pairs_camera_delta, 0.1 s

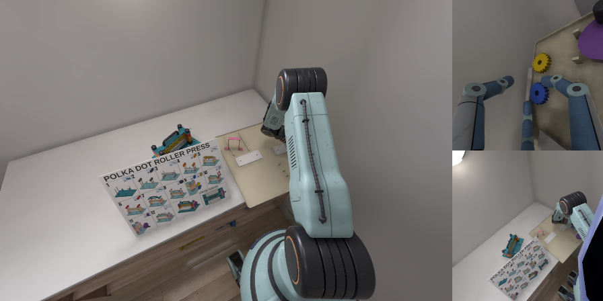R 411 16 846, 83 49 25, -47 39 79, 53, tips 0 -35 147, 30 17 146, -30 17 147. Base. Head -26 54. Camera 732, 0 -58 -81

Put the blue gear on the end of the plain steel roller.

position x=+0 y=+2 z=+3 rotation rx=+0.1 ry=-0.1 rz=+0.0 grip=-1 thumb thumb_x=+0 thumb_y=+0 thumb_z=+0 index index_x=+0 index_y=+0 index_z=+0 middle middle_x=+0 middle_y=+0 middle_z=+0 | base forward=+0 left=+0 turn_left=+0.0
